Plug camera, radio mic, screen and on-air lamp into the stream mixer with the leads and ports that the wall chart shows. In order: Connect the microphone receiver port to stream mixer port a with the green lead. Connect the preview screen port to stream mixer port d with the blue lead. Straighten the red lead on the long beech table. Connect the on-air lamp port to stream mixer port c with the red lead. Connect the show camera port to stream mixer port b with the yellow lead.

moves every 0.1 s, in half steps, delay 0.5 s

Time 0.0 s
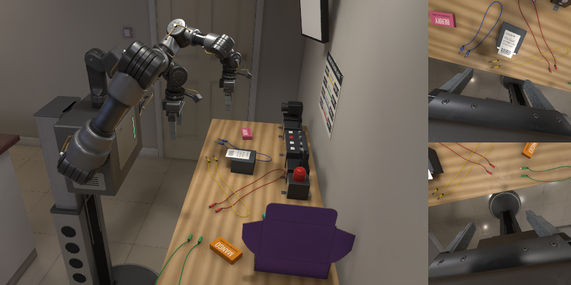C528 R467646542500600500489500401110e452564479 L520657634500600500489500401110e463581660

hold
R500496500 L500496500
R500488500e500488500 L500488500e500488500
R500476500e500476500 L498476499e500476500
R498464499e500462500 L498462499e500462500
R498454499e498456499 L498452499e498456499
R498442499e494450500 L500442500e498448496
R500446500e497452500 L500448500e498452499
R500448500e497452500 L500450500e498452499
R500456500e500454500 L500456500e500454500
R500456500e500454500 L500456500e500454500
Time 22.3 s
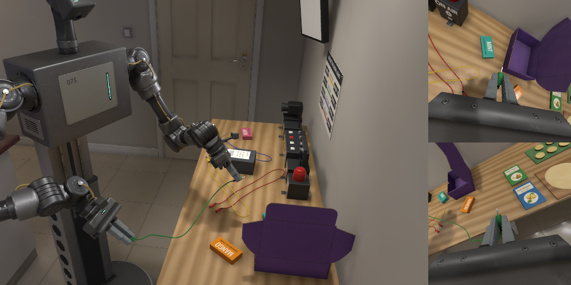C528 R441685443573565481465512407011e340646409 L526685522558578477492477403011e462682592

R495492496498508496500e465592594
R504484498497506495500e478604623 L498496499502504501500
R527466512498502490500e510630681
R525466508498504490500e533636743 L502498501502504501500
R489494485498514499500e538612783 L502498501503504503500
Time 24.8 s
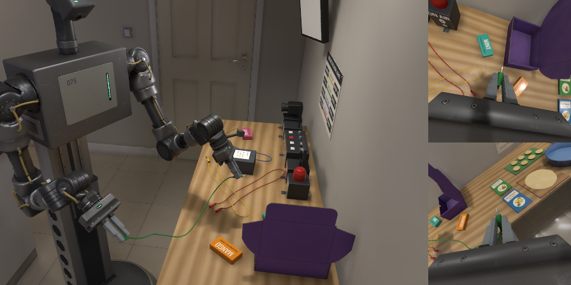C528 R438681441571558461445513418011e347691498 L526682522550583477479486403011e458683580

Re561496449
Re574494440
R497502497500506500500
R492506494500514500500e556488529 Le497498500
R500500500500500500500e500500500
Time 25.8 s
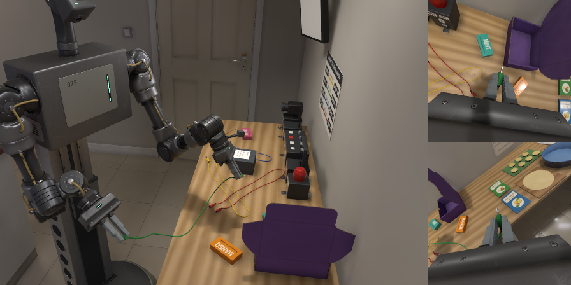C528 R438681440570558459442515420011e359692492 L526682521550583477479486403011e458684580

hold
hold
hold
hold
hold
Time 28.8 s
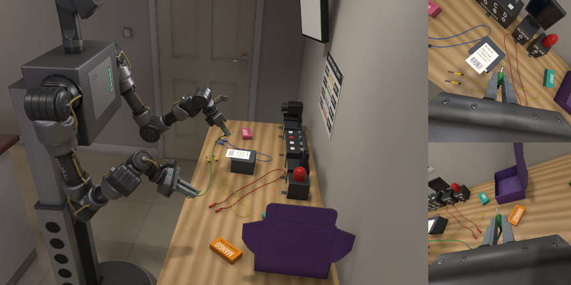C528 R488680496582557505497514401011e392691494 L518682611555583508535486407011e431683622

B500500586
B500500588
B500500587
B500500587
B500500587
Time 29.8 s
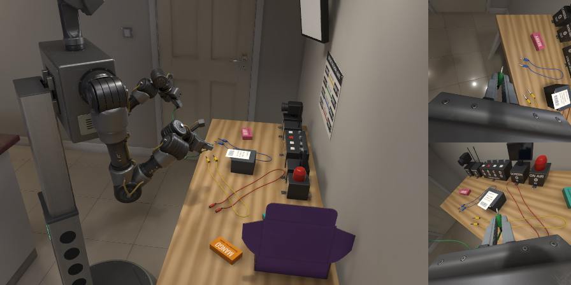C528 R500680574564557551554514417011e422691520 L458682686540583537581486444011e378684645

B500500576
B500500573
L501500498 B500500571
B500500568
B500499563
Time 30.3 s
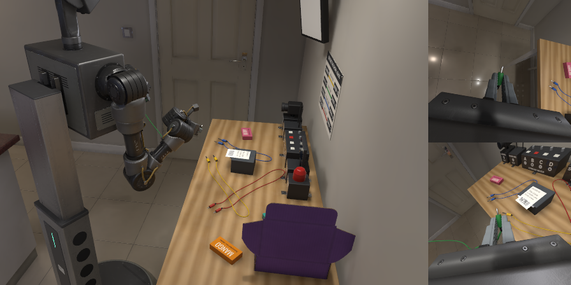C528 R485680617543557570579514440011e430691538 L408682708525583549596486475011e349684643

B500499560
R501500498 B500499556
B500499552
L503498500 B500499546
R501500498e511502493 B501499543
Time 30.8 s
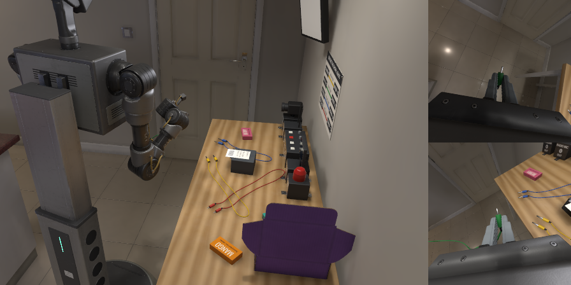C528 R464680645523557579592514463011e432691555 L366682713511583554599486501011e326684634

Re512502495 B501499538
B500499532
B500499527
B500499521
R501500498 B500499517
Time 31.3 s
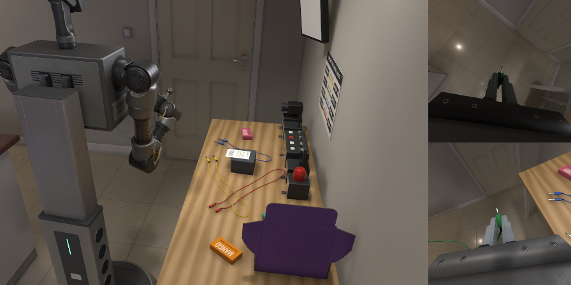C528 R444680662507557582597514482011e430691567 L335682709501583555597486520011e310684624

R503500500 L503500500 B500499512
B500499506
B502499500
R501500498 B506499492
B513499484
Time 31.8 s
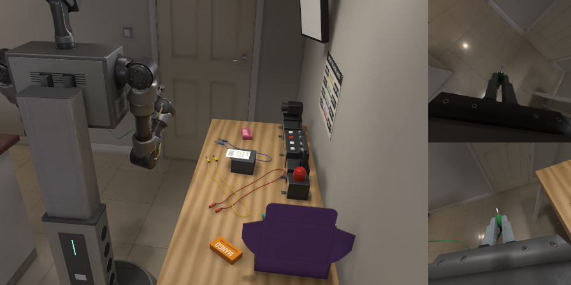C528 R432680669499557582599513492011e430691574 L318682705495583555594486530011e302683617

L502502504 B520499476
R503504505 L505504507 B526499471
B533499464
B539498457
L502500504 B543498450
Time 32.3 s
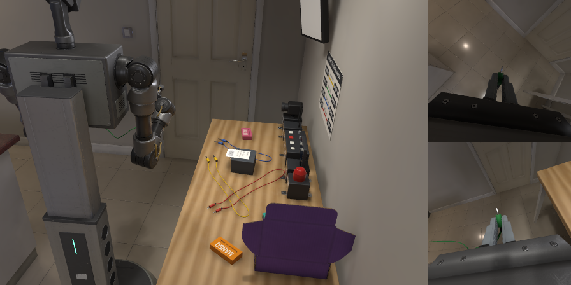C528 R433679670499557582599513492011e430691575 L319681706495583555594486530011e302683617

R503500500 B548498443
L504500501 B552497437
Re498500499 B556496430
B559496427
B562496424
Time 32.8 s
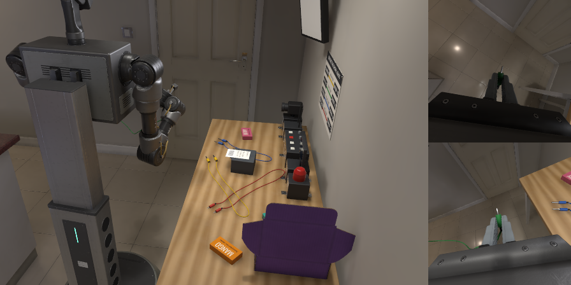C528 R453680676512557581596513477011e436692581 L346682729504583555598486515011e314683641

R503502500 B562496423
B564495420
L503498497 B564495419
B564495419
B561496423
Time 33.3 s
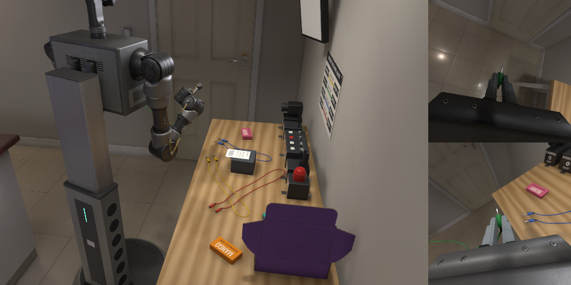C528 R485680679530557576588513455011e448691591 L394681756516583553599486492011e344683681

B560496425
B558496428
B555496431
B551497437
B545497444
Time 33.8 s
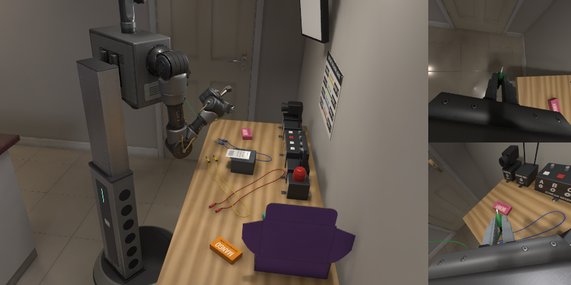C528 R530680670554557562568513428011e464691599 L470682773533583544590486460011e393683716

L496496499 B541498449
B534498458
R496496499 L493496499 B529499464
B523499473
R497498500 B516499482
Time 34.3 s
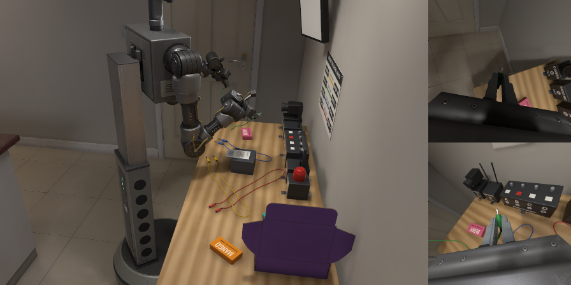C528 R559680655567557547549514414011e479691601 L526682769542584535578486439011e442683734

R496498502 L496498502 B510499489
L493498502
hold
hold
hold
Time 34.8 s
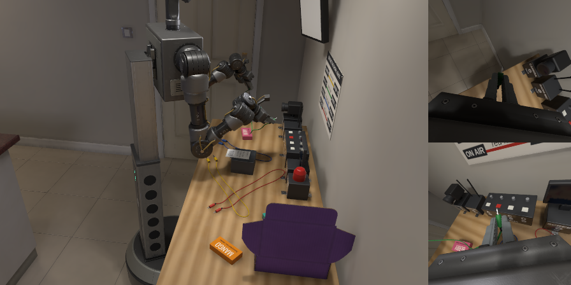C528 R577680640574557535534514407011e489691601 L563682758548583528567486427011e473683738

hold
L503500500
hold
hold
B500500500
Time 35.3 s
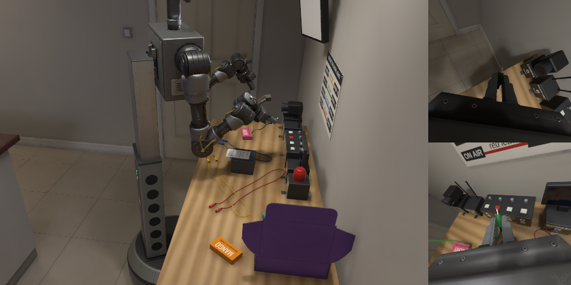C528 R578680640574557535533513407011e490691602 L564682758548583527566486426011e477683738

hold
hold
hold
hold
hold
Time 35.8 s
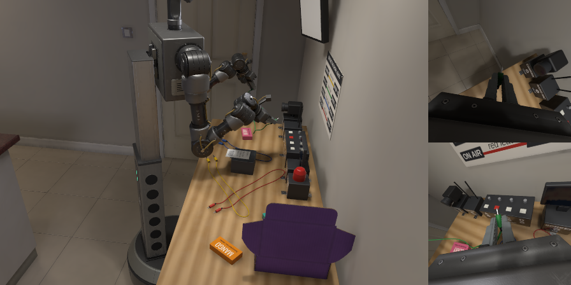C528 R578680640574557534533514406011e490691602 L565682758548583527566486426011e477683738

hold
hold
hold
hold
hold
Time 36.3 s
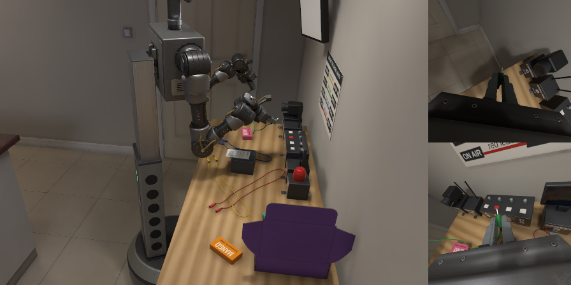C528 R578680640574557534533514406011e490691602 L565682758548583527566486426011e477683738

hold
hold
R510490498500502500500e528500405 L504504495503502497500
R504502493496504505500e552486311 L508508491505506491500
R491524482494504510500e554472297 L509512486506508490500
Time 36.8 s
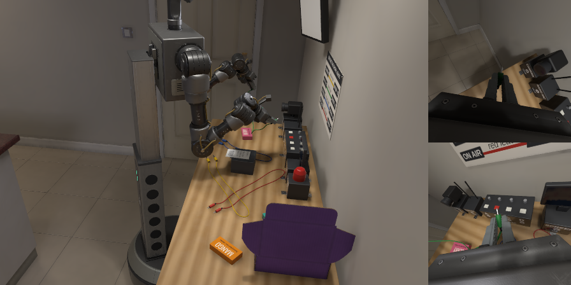C528 R578680640574557534533514406011e490691602 L565682758548583527566486426011e477683738

R485530474494504513500e531470364 L510510485505508488500
R488526477494506513500e515478426 L509512486505508488500
R489534483489510519500e507492477 L515520482507512482500
R490544484487516525500e501504517 L523530473511518475500
R490552484484520531500e502510541 L528536461510522472500
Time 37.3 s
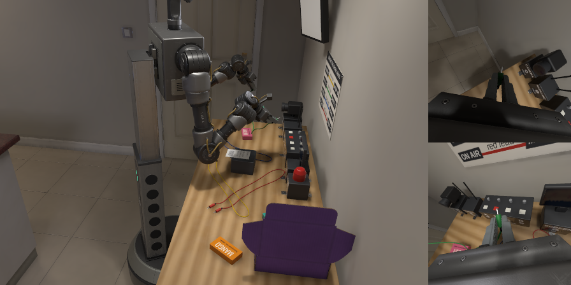C528 R579680639574560532531512406011e495691586 L566683757552581527564485424011e476684739

R494566498483526538500e523510556 L535550443509532484500e474480567
R496584515483532545500 L543566421507544501500
R501582533487532544500 L550576401508550515500
R505568541492528535500 L550574401512550520500
R504550548496522526500 L549576402510548529500
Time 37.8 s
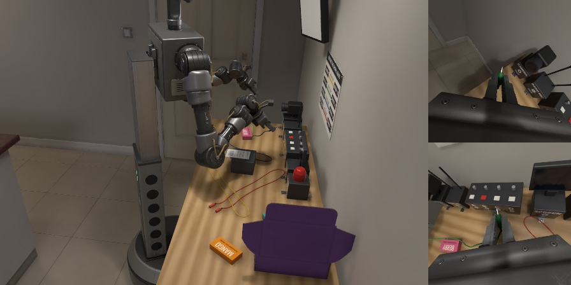C528 R576689634565573521521509403011e499687568 L570687751566570527553482417011e467684749

R503538549497518519500 L545574407509546536500
R503528547500512513500 L541568411507542548500
R506522539501510508500 L538562412508540556500
R506514524500506506500 L536554423508532556500
R504506508 L534550437508524546500
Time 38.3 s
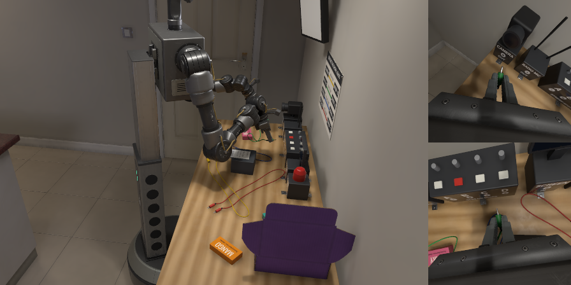C528 R576707639540592499495501400011e507689585 L581704731568573508520491402011e469683748

L531542463507514529500
L527534484504506514500
L517520499
hold
L502502501
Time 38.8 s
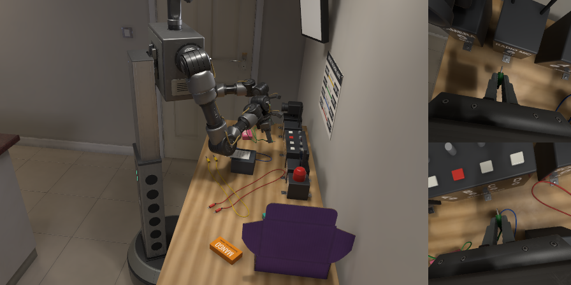C528 R577713648531595495486500401011e513687595 L590720711534594496490499401011e497675728

hold
hold
hold
hold
L500500503
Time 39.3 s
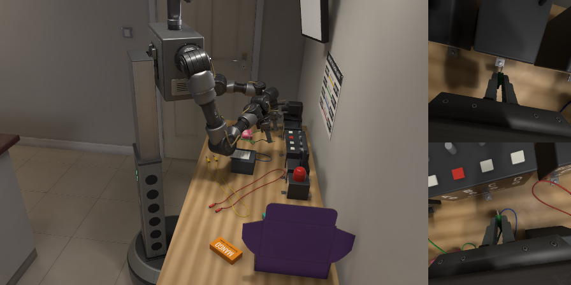C528 R577713649531595495486500401011e513687595 L595726707524597496485500401011e510664725

L503500503
L506500502
L506500502
L507500504
L509500502
L511500499
L511500499
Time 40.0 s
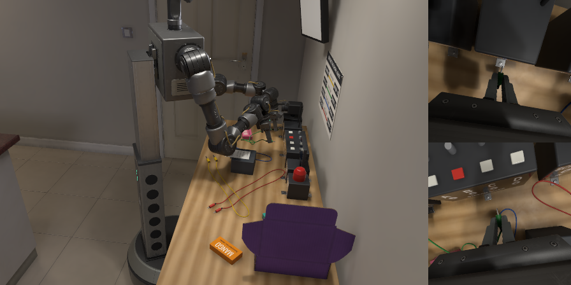C528 R577713649531595495486500401011e513687595 L596726708524597497485500401011e510664725

R500500500 L511498499
L510498498
L511498496
L511500499
L511500499
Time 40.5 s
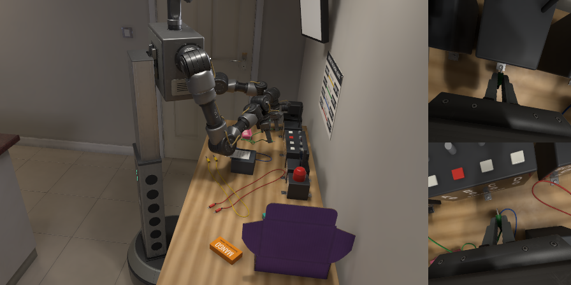C528 R577713649531595495486500401011e513687595 L598726708524597497485500401011e512662725

L513500500
L516500500
L516500500
L517500499
L520500498
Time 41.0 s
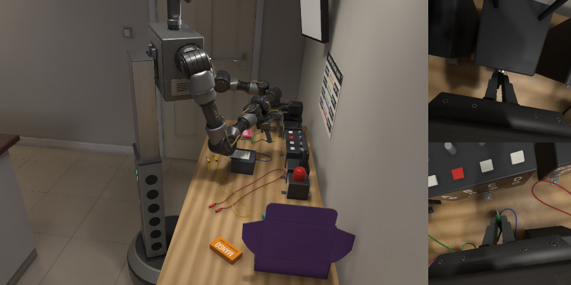C528 R576713649531595495486500401011e513687595 L600726708524597496485500401011e514659724

L521500500500498497500
hold
L513500500
hold
L510500501
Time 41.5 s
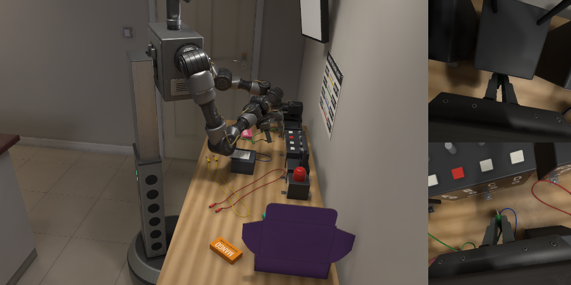C528 R576713649531595495486500401011e513687595 L601726707523597497485500401011e517656723

L507500501
L502500501
L499500502
L495500503
L493500502
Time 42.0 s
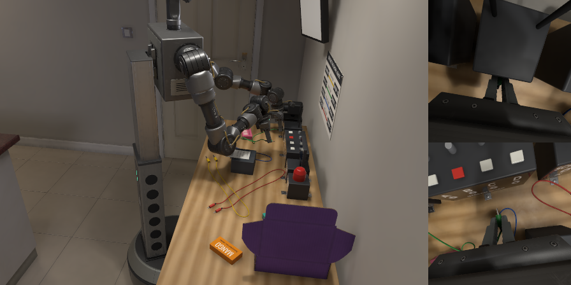C528 R576713649531595495486500401011e513687595 L602726707523597497485500401011e518654723

hold
hold
L496500502500500500519
L499496502
L492480501
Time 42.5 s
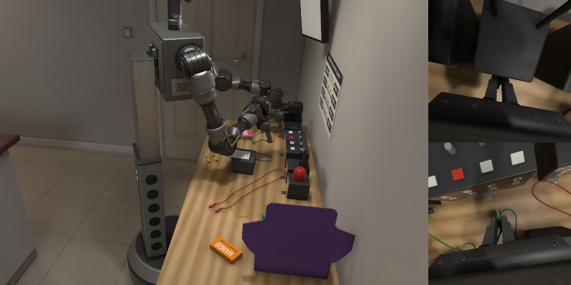C528 R577713649531595495486500401011e513687595 L602726707525597496486500401011e517657724

L483456501
L476430503
L478410510e488514492
L484412541
R502500504 L492430577
R506500524 L499458604
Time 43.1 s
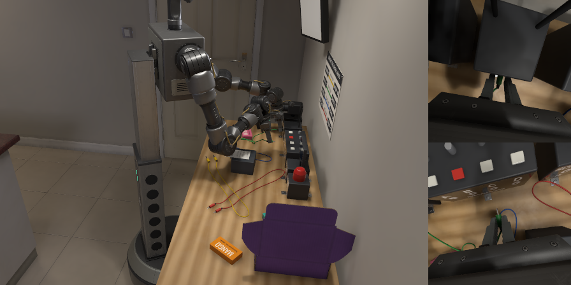C528 R577713649531595495486500401011e513687595 L602725707525597496485500401028e516658724

R513502553 L501474616
R521502586 L503484615
R527506604502502501500 L502488603
R532510611 L502490578
R535520601503500500500 L502494554
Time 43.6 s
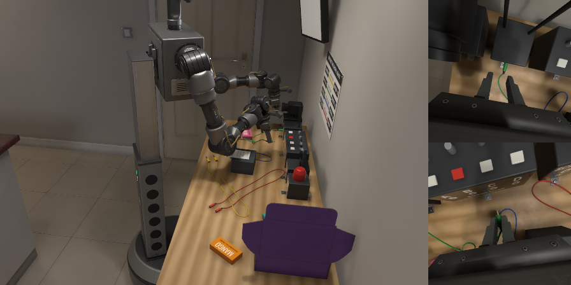C528 R577713649531595495486500401011e513687595 L598706714525597497486500401030e513661724

R536532569 L501496527
R534544537 L499498510
R529546512
R523542501
R514526499
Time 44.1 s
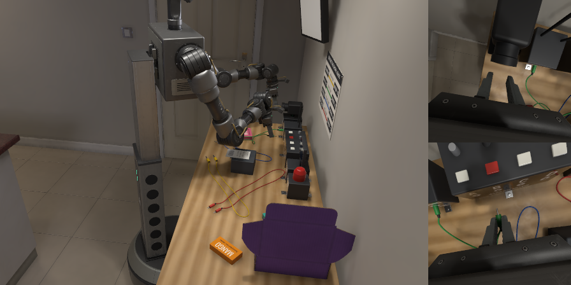C528 R582715669530595495484499401011e523682609 L598702740525597496486500401030e515657736

hold
hold
hold
hold
R501500498
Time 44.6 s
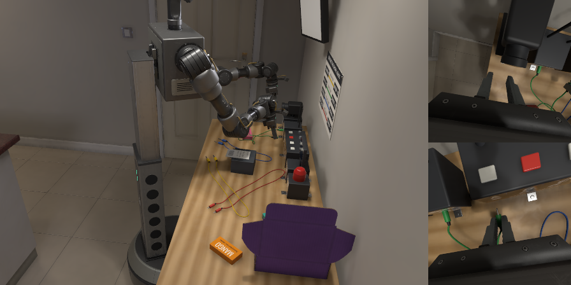C528 R590724678530595496485500401011e529677617 L599702743525597496486500401030e515656738

R504500495
R505500494
R505502494
R505502497498500499500
R508500496
R511498499
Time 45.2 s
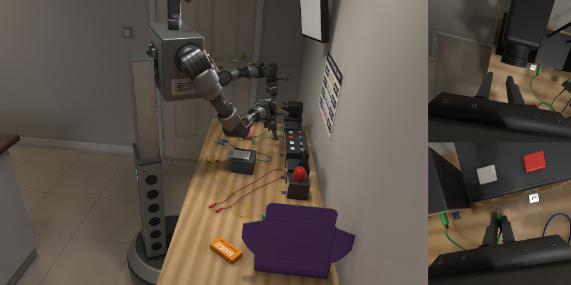C528 R591725678531595496485501401011e529677617 L599702743525597497486500401030e515656738

R513500498
R511500499
R510500498
R511498499
R511498499
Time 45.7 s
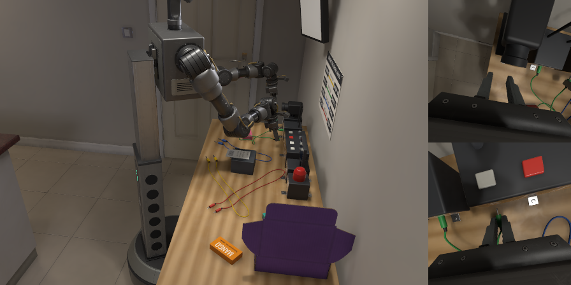C528 R592726677531595495485500401011e530677617 L599702743525597496486500401030e515656738

R513498498
R515498497
R517498499
R515498497
R518498497
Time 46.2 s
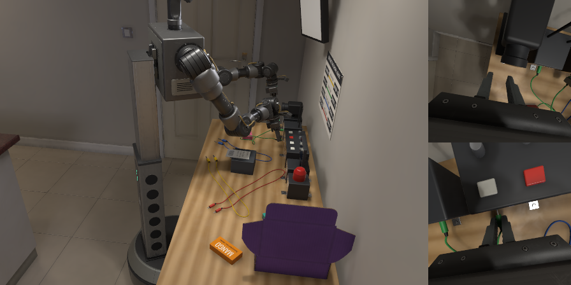C528 R595726677531595495485500401011e531676617 L599702743525597496486500401030e515656738

R521498497
R524498497
hold
hold
hold
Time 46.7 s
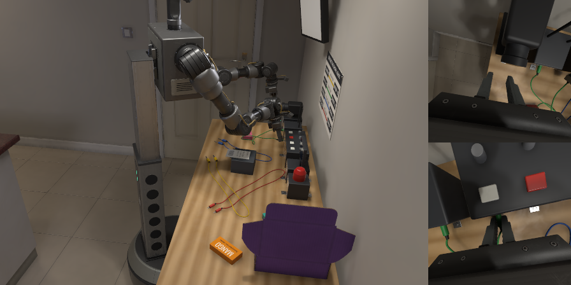C528 R597726676530595495485500401011e532675618 L598701743525597496486500401030e515656738

R513498498
R508498499
R503498500
R500498500
R496498499
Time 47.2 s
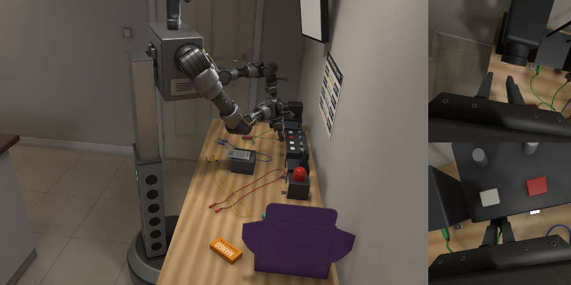C528 R598726676530595495485499401011e533674619 L598701743525597496486500401030e515656738

R494498500
hold
hold
R498498499500500500519
R498496499 L497498500501502498500
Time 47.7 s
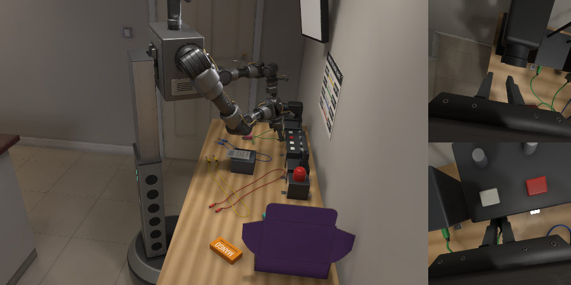C528 R598726676530595495485500401011e533675618 L599702743525597496486500401030e515656738

R490478499 L487498502508512494500
R477454502 L477500502516524487500
R459426508500496497500 L463502503525538477500
R445410516500490494500 L455502504529548469500
R433416530500472484500 L446500505530556465500
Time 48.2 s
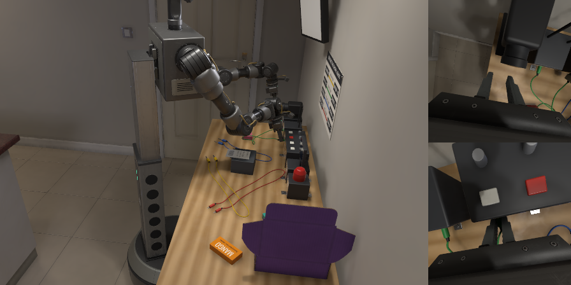C528 R598726676531595495485500401016e532675618 L599702743525597496486500401030e515656738

R429438544502452473500 L443500502530562465500
R434466554504438467500 L433502501526566472500
R439486556506434465500 L428504502523566482500e418522572
R439498553505430470500 L423504508521562497500e442488600
R439502551504428474500 L422506512523558509500e461446640
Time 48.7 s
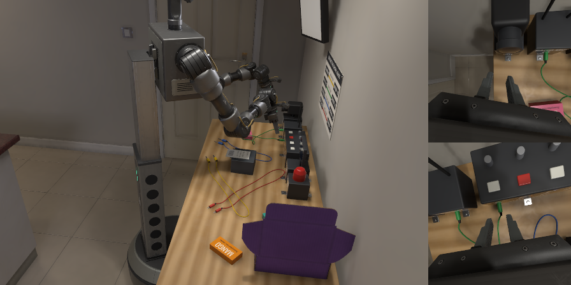C528 R589711678534594497490501401030e530677617 L592702744541591504461521410030e505666738

R439504548500426479500 L421508519524550521500e482406658
R436504545496424481500 L416512526528544526500e500378652
R435504540490426481500e507498485 L417512530532540530500e519368623
R435504537488426480500 L419510531535538530500e532370592
R439504532487428478500 L425506533541536526500e541376566
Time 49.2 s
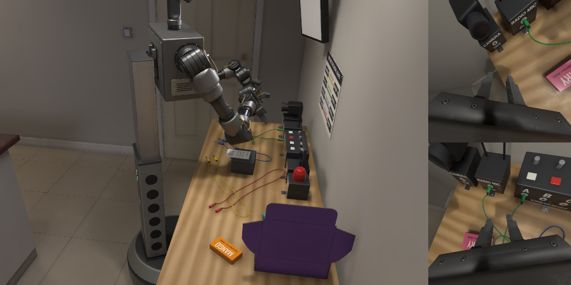C528 R574704691553582523541499409030e531679606 L574702745556583496428546448030e483675755

R439506529487428478500 L426506535543536523500e545386543
R438506526488428477500 L428504536545538517500e545398525
R438506526489430475500 L428502536547540513500e545406515
R438504526492430475500 L427500537546546510500e539420507
R438504524494430476500 L427500537543550511500e528438508
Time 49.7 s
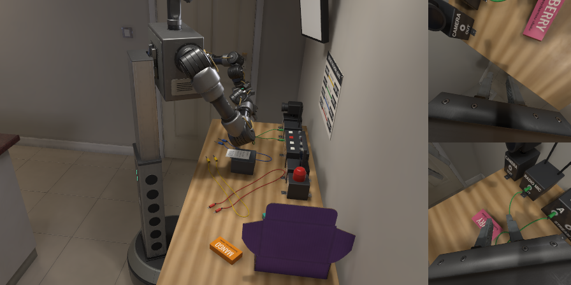C528 R558705701544575549585483450030e534677600 L555704751537593503408537490030e484648786

R436504520495430478500 L421502541537558513500e501446514
R435506518497430482500 L417504540530562517500e480448530
R435506515496432486500 L413504541519564524500e435454549
R437504512492432491500 L410506542511562533500e403470559
R438506505485434493500 L413508541505558541500e398476553
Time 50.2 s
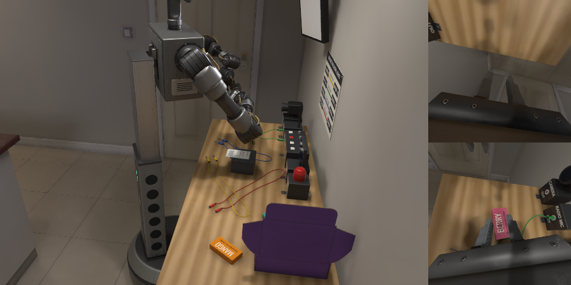C528 R544706708526573563592462507030e541672600 L537705759532591528409522534030e494625793

R442508498480436496500 L417508542503552547500e424472538
R447508492474440496500 L422506539503546549500e457472524
R455506488473446498500 L429504537505540546500e487472510
R465506489477456496500 L443502530507532538500e503482503
R477504491483468496500 L458502525506522526500
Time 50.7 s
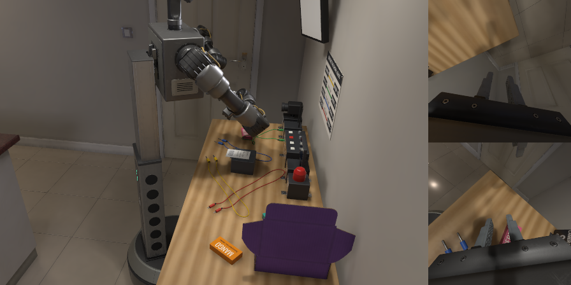C528 R528707712497575566566452557030e548665604 L516707770530591528438496578030e484614802

R487500494490482497500 L477500512504512514500
hold
R498500499 L498498499502500501500
L501500498
hold
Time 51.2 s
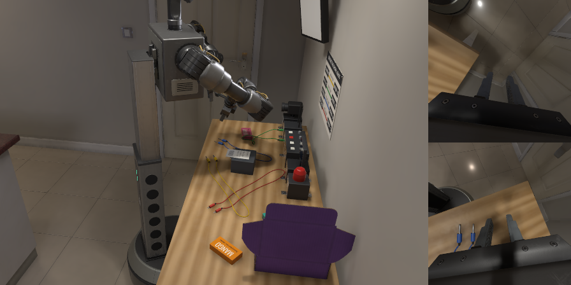C528 R517709710475585546534463587030e554654621 L500708778506597525471477593030e474608807

B499500496
B495500483
B490500465
L501496496 B486501449
R499498492 B483501438
